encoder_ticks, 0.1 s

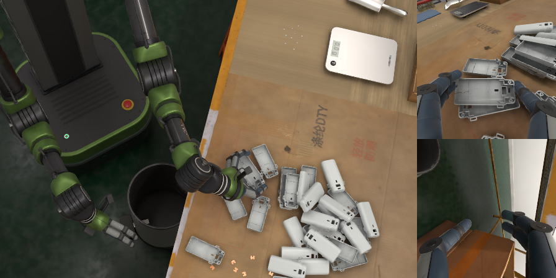R joints 0 22 89 8 -97 -31, 710 -143 628, 69 44 -57, 48 31 82, 53, tips 0 -35 145, 12 34 147, -12 34 147. L joints -13 52 56 -47 -80 165, 761 254 784, -14 80 -59, 98 1 -21, 93, tips 0 55 146, 12 -51 148, -12 -59 147. Torso joints 326. Camera 1109 -204 2325, -30 24 -92, 53 85 5
2048,2294,3056,2142,941,1699,53,0,-35,145,12,34,147,-12,34,147,1902,2638,2683,1514,1141,3926,93,0,55,146,12,-51,148,-12,-59,147,326

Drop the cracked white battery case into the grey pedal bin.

2048,2294,3056,2142,942,1699,53,0,-36,145,12,34,147,-12,34,147,1903,2642,2689,1515,1134,3918,76,0,46,146,12,-47,148,-12,-44,148,326
